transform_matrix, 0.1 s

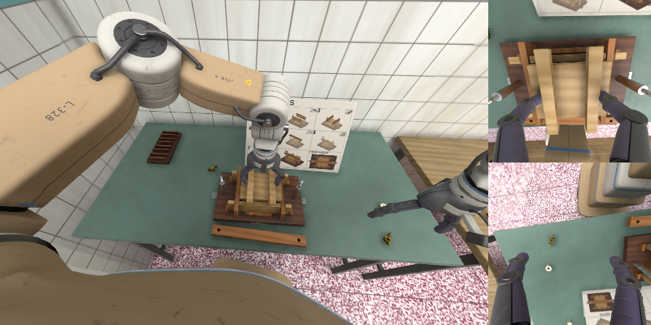R 330 -332 179, 0 0 -100, 0 100 0, 126, tips 0 -74 146, 0 74 147. L 393 37 118, 0 -1 -100, 17 -98 1, 84, tips 0 52 146, 0 -48 147. Base. Head 14 52. Camera 93 16 596, 60 15 -79, 25 -97 0
right matrix: -1.000 0.000 0.000 0.330 0.000 1.000 -0.001 -0.332 0.000 -0.001 -1.000 0.179; gripper: 0.126; thumb: 0.000 -0.074 0.146; index: 0.000 0.074 0.147
left matrix: 0.985 0.174 -0.001 0.393 0.174 -0.985 -0.008 0.037 -0.003 0.007 -1.000 0.118; gripper: 0.084; thumb: 0.000 0.052 0.146; index: 0.000 -0.048 0.147
base: 0.000 0.000 0.000
head: 0.248 0.900

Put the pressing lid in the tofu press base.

left matrix: 0.985 0.175 -0.001 0.393 0.175 -0.985 -0.008 0.039 -0.003 0.007 -1.000 0.118; gripper: 0.069; thumb: 0.000 0.029 0.145; index: 0.000 -0.015 0.142
